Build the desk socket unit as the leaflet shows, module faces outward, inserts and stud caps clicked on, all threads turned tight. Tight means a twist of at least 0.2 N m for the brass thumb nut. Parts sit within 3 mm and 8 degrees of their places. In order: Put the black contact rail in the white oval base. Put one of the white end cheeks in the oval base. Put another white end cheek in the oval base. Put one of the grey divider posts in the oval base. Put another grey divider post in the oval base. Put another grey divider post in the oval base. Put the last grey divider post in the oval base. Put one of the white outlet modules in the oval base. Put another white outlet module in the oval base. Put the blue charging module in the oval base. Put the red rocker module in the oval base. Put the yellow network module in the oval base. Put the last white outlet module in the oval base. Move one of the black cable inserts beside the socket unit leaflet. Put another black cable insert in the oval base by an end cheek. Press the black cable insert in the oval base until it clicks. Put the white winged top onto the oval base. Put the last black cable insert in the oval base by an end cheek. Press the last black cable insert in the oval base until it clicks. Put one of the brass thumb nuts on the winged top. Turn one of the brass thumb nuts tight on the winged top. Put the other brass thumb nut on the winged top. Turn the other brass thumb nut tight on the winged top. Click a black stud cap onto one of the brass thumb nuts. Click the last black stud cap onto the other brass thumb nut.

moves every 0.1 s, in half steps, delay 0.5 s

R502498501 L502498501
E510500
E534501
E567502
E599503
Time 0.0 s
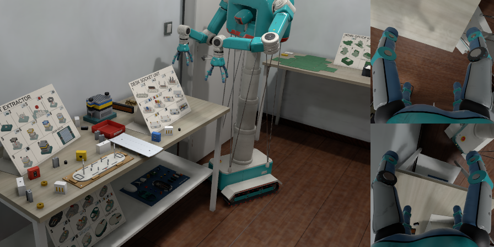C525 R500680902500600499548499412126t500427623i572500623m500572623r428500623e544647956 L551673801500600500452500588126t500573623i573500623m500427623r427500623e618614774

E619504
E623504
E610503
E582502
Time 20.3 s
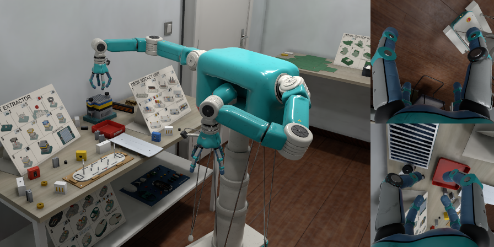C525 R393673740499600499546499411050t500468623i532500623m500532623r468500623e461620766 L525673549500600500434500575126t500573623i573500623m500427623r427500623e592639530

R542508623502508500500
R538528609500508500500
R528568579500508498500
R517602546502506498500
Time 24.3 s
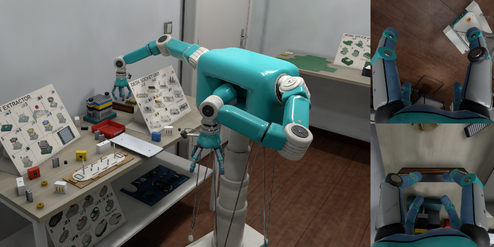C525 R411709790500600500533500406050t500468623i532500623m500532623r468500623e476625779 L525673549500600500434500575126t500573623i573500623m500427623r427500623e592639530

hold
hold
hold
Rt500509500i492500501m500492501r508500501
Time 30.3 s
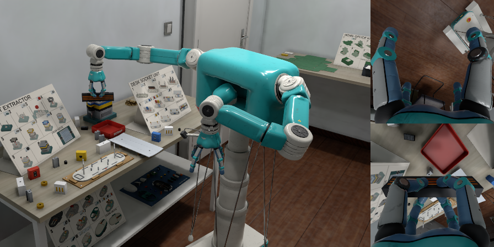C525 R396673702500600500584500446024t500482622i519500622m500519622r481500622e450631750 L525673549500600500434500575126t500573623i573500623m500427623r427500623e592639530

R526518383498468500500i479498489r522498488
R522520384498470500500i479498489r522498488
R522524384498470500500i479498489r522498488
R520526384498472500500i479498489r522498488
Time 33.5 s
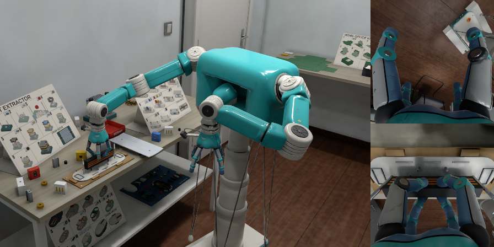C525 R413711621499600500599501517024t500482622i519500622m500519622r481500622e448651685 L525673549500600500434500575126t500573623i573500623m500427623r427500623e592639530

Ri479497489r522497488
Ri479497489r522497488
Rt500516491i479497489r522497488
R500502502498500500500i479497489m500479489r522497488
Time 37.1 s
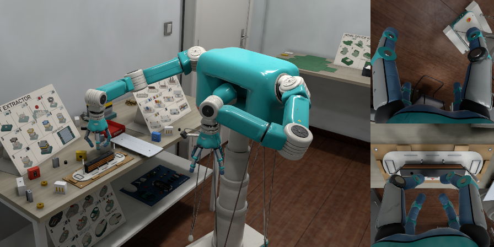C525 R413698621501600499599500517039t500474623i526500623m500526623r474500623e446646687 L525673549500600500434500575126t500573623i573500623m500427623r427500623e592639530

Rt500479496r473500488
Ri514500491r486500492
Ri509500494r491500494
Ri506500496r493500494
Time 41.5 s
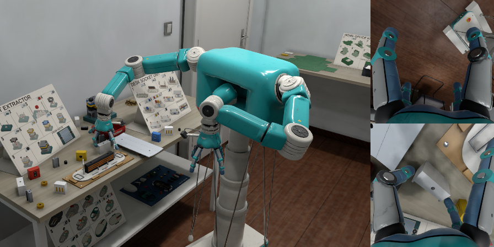C525 R409716661492600505439500420072t500455623i593500611m500541623r404500608e441639721 L525673549500600500434500575126t500573623i573500623m500427623r427500623e592639530

Rt500510499i496500503m500487498r505500504
Rt500507499i498500502m500491498r505500504
Rt500505499m500493499r506500504
Rt500503499i502500498m500494499r506500504
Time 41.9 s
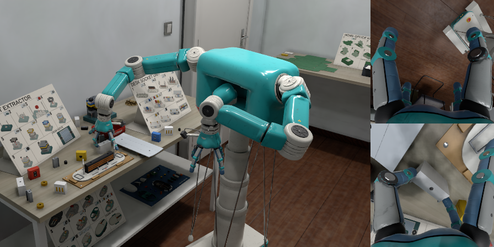C525 R409716661492600505439500420064t500459623i592500612m500536623r405500610e441640721 L525673549500600500434500575126t500573623i573500623m500427623r427500623e592639530

Rt500503500i504500497m500496500r503500502
Rt500502500i503500498m500497500r500500499
R502492500i501500499r497500498
R502470500500496500500i502500499r496500497
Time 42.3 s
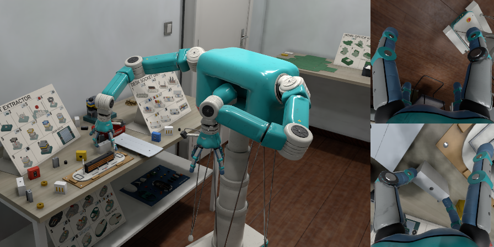C525 R409716661492600505439500420064t500459623i585500617m500536623r411500615e441640721 L525673549500600500434500575126t500573623i573500623m500427623r427500623e592639530

R502446498500488500500i503500498r496500497
R510426490500462500500i502500498m500497499r497500498
R520418480500436498500i502500498r497500498
R524422476500424498500i502500498e496458506
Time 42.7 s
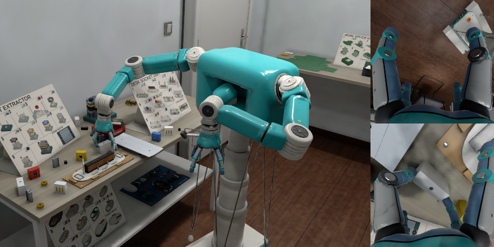C525 R409716661492600505439500420065t500458623i589500615m500537623r415500617e441640721 L525673549500600500434500575126t500573623i573500623m500427623r427500623e592639530

R523432474500420498500t500504499m500496499e496464498
R522438476500420498500t500505499i504500497m500494499r501500501e498472500
R523442474500422500500i502500498m500493499r503500502e498476496
R527452469500422500500t500504500i501500499r504500503e498478492
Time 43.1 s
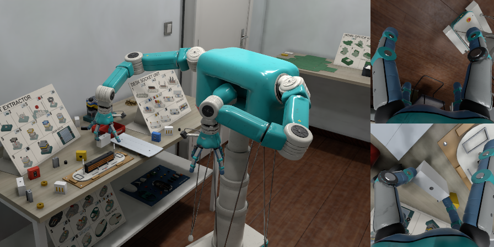C525 R411704659491600504457500410065t500458623i590500614m500537623r411500614e441635723 L525673549500600500434500575126t500573623i573500623m500427623r427500623e592639530

R531464463500422500500t500503500m500494499
R537480455498420502500i498500502m500495499
R541494451498424502500t500503500m500496500
R531520463498444502500i499500501r499500499
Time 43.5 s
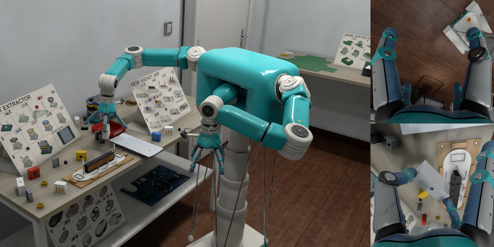C525 R415690653492600498515499401065t500459623i590500614m500537623r410500613e440627723 L525673549500600500434500575126t500573623i573500623m500427623r427500623e592639530

R518538480498468502500i502500498r498500498
R508530494500486502500t500502500i503500497m500496499r497500498
R504510500i503500497m500497499r497500498
Ri504500496r497500498
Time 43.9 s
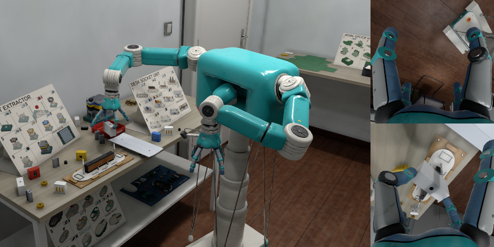C525 R423684644493600493567499426065t500459623i590500614m500537623r413500616e439624720 L525673549500600500434500575126t500573623i573500623m500427623r427500623e592639530

Rt500502500i505500496
Rt500503499r498500499
R502496502502500498500m500496499r499500500
R504498502504500496500t500504499i502500498r501500501
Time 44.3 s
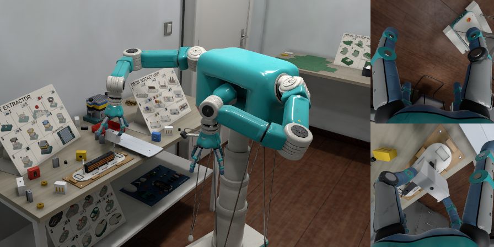C525 R426690640494599491582500443065t500458623i589500615m500537623r411500614e439628716 L525673549500600500434500575126t500573623i573500623m500427623r427500623e592639530

R504506500504500496500i501500499m500495499r501500500
R502514500m500494499
R502520502i501500499r501500501
R502518502r503500502
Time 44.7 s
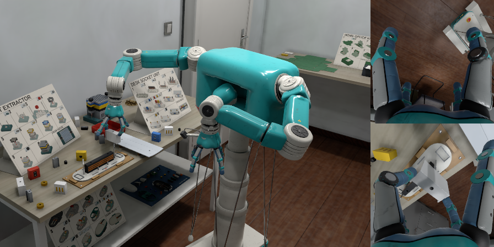C525 R426690640494599491582500442065t500459623i591500613m500537623r408500612e439628716 L525673549500600500434500575126t500573623i573500623m500427623r427500623e592639530

R502510502
hold
hold
Rt500503500m500495499
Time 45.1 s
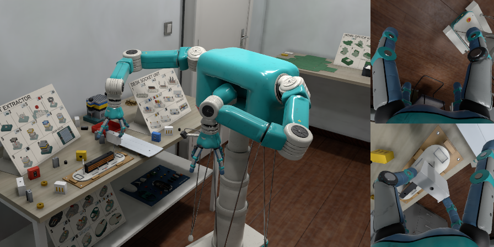C525 R426693640496600494582499442065t500459623i590500614m500537623r409500613e439629715 L525673549500600500434500575126t500573623i573500623m500427623r427500623e592639530

R500500500r499500500
R500516500
R500534500
R500542500r499500499
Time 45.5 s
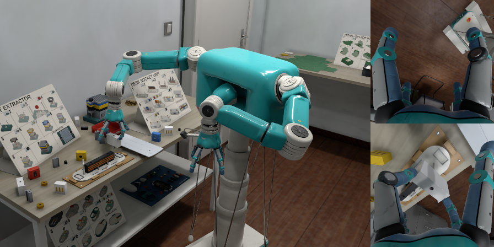C525 R426695640496600494582499442065t500459623i588500615m500537623r413500615e439631715 L525673549500600500434500575126t500573623i573500623m500427623r427500623e592639530

R502544502r498500498
R500544502502500498500
R500542500r501500500
R500532500
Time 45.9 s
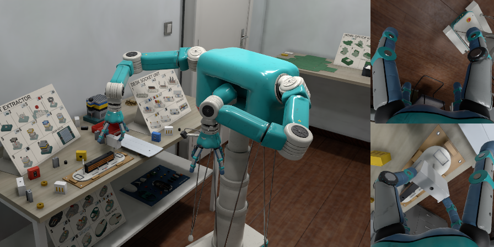C525 R426698640496600494582499442065t500459623i588500615m500537623r411500615e439632714 L525673549500600500434500575126t500573623i573500623m500427623r427500623e592639530

R502522502
R502510502
hold
hold
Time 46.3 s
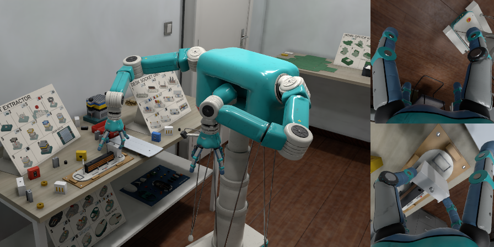C525 R426708640498600495582499442065t500459623i588500615m500537623r410500613e440637713 L525673549500600500434500575126t500573623i573500623m500427623r427500623e592639530

hold
Rt500501500i502500499m500498500
Rt500501500i501500500m500499500
Rt500498500m500502500
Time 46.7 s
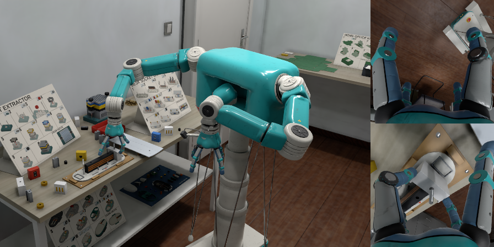C525 R426713640497600495582499442065t500459623i588500615m500537623r412500615e440640712 L525673549500600500434500575126t500573623i573500623m500427623r427500623e592639530

Rt500497500m500503500
Rt500496500m500504500
Ri502500499m500505500r499500499
Rt500500499i505500496r495500497
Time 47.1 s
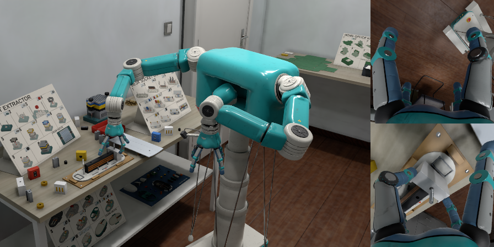C525 R426713640497600495582499442065t500458623i589500615m500537623r412500615e440640712 L525673549500600500434500575126t500573623i573500623m500427623r427500623e592639530

Rt500501500i507500495m500503500r495500496
Rr495500496
Ri504500496r496500497
R500492502i503500497
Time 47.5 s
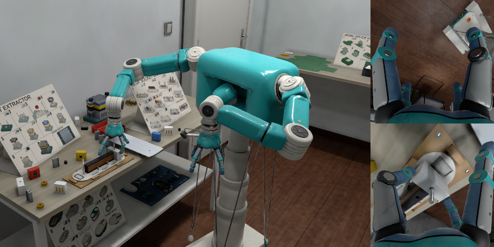C525 R426713640497600494582499442072t500455623i588500616m500540623r412500615e440640712 L525673549500600500434500575126t500573623i573500623m500427623r427500623e592639530

R500482502
R502468500
R502454500
R502446500e494466504
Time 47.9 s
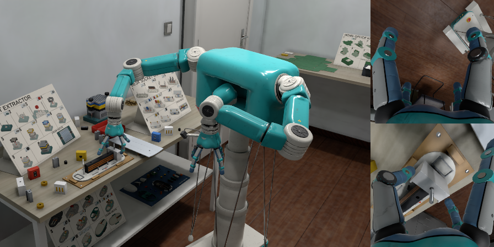C525 R426713640497600494582499442075t500456623i593500611m500544623r407500611e440640712 L525673549500600500434500575126t500573623i573500623m500427623r427500623e592639530

R502442502e494464504
R502456502
R500478502
hold
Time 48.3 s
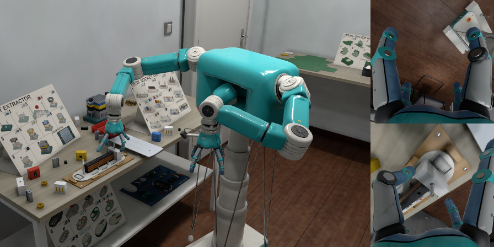C525 R426708640497600495582499442075t500456623i593500612m500544623r404500609e440638712 L525673549500600500434500575126t500573623i573500623m500427623r427500623e592639530

hold
R502496500
hold
hold
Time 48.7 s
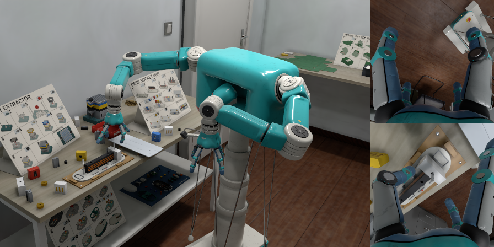C525 R426698640497600494582499442075t500456623i593500612m500544623r404500609e439632713 L525673549500600500434500575126t500573623i573500623m500427623r427500623e592639530

hold
R502496500
hold
hold
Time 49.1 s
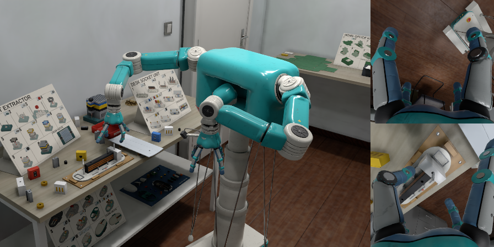C525 R426698640497600495582499442075t500456623i593500612m500544623r404500609e439632713 L525673549500600500434500575126t500573623i573500623m500427623r427500623e592639530

hold
B502500500
B508500500
B517500500
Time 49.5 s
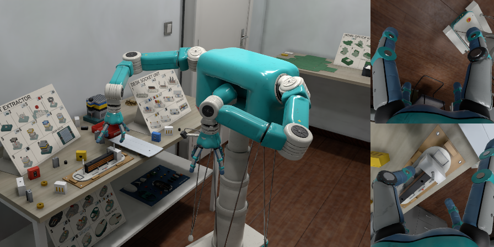C525 R426698640497600495582499442075t500456623i593500612m500544623r404500609e439632713 L525673549500600500434500575126t500573623i573500623m500427623r427500623e592639530

B526500500
B534500500
B542500500
B550500500
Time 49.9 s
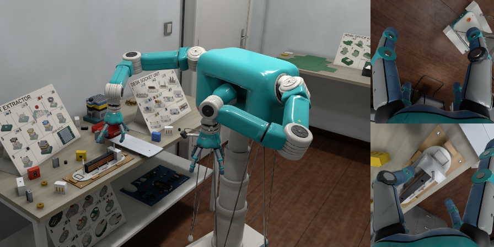C525 R426698639497600494582499442075t500456623i593500612m500544623r404500609e439632713 L525673549500600500434500575126t500573623i573500623m500427623r427500623e592639530

B556500500
B561500500
B565500500
B568500500
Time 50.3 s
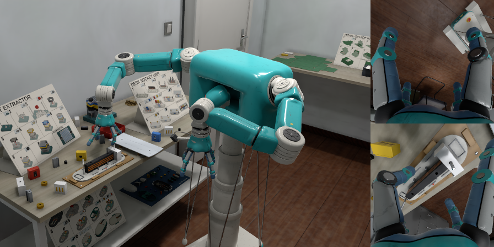C525 R416698631497600494582499442075t500456623i593500612m500544623r404500609e431632706 L515673541500600500434500575126t500573623i573500623m500427623r427500623e584639523

B570500500
B570500500
B569500500
B567500500
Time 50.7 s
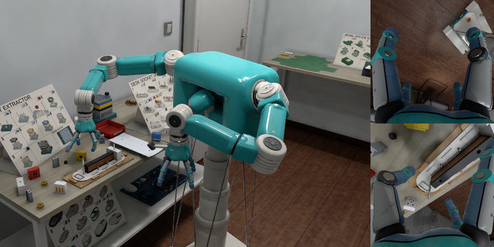C525 R397698614497600494582499442075t500456623i593500612m500544623r404500609e413632690 L496673524500600500434500575126t500573623i573500623m500427623r427500623e566639507

B563500500
B558500500
B553500500
B546500500
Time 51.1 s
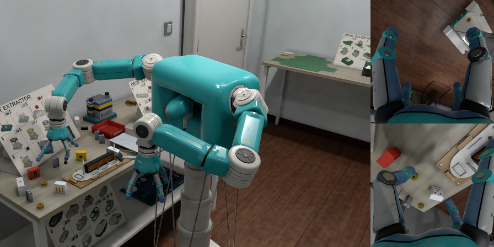C525 R375698594497600495582499442075t500456623i593500612m500544623r404500609e390632671 L474673504500600500434500575126t500573623i573500623m500427623r427500623e544639487

B538500500
B530500500
B521500500
B512500500
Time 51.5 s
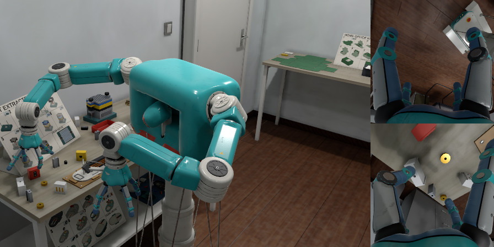C525 R355698577498600495582499442075t500456623i593500612m500544623r404500609e370632652 L454673487500600500434500575126t500573623i573500623m500427623r427500623e523639469

hold
hold
hold
hold
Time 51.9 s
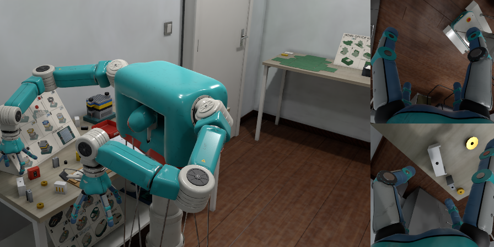C525 R343698567498600495582499442075t500456623i593500612m500544623r404500609e357632641 L442673476500600500434500575126t500573623i573500623m500427623r427500623e510639458

R506500514506526494500t500497500m500504500
R513502530512552488500
R513506538514562484500t500497500
R513514536514558486500
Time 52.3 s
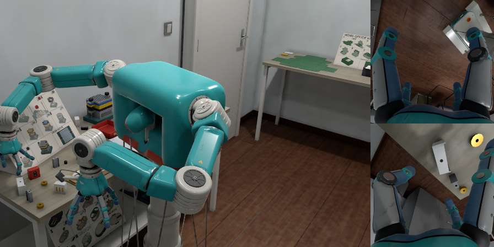C525 R342698566497600494582499442075t500456623i593500612m500544623r404500609e355632639 L441673475500600500434500575126t500573623i573500623m500427623r427500623e508639456

R508528524510538492500
R504534510506516496500
R502522502
R502508500500502500500
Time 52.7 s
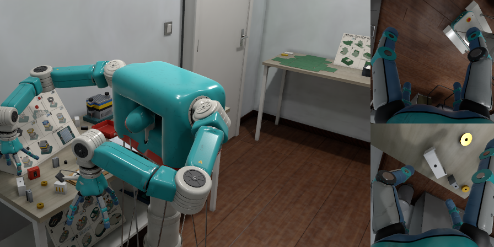C525 R344699570503600500565498424080t500453623i593500612m500547623r404500609e355632640 L441673475500600500434500575126t500573623i573500623m500427623r427500623e508639456

hold
hold
hold
hold
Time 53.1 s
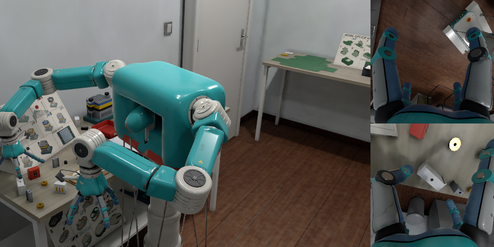C525 R345705574510599505545500411081t500452623i593500612m500547623r404500609e355635641 L441673475500600500434500575126t500573623i573500623m500427623r427500623e508639456

R500496502
hold
R500496500
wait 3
R504520498500498498500
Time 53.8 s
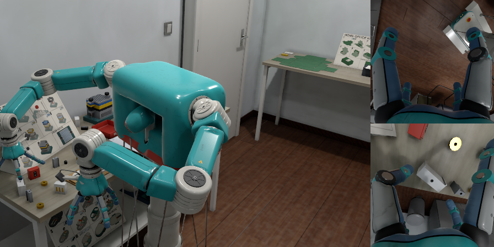C525 R345705574509599505545500410081t500452623i593500612m500547623r404500609e355636640 L441673475500600500434500575126t500573623i573500623m500427623r427500623e508639456

R508542496500496498500
R506542498
R502526500
R502518500
R502516502
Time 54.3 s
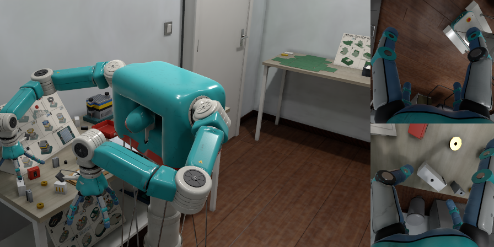C525 R345705574509599505545500410081t500452623i593500612m500547623r404500609e355636640 L441673475500600500434500575126t500573623i573500623m500427623r427500623e508639456

R500510502
hold
hold
hold
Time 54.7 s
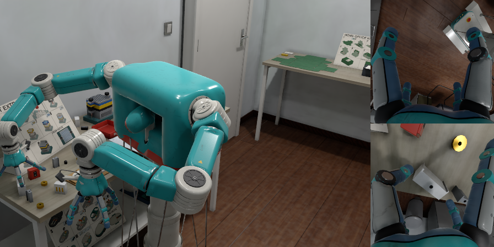C525 R346713573510599505546500411081t500452623i593500612m500547623r404500609e356640638 L441673475500600500434500575126t500573623i573500623m500427623r427500623e508639456

Rt500505500m500495500
hold
Rt500505500m500495500
Rt500505500m500495500
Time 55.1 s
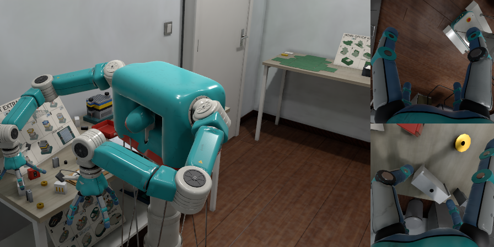C525 R346716573510599505546500411081t500452623i593500612m500547623r404500609e357642638 L441673475500600500434500575126t500573623i573500623m500427623r427500623e508639456

Rt500502500
Rt500507499i502500498m500489499r501500501
Rt500503500i503500497m500497500r500500499
Rt500508498i502500498m500490498r501500501
Rt500511498i499500501m500486497r504500503
Rt500508499i497500503m500489498r506500505
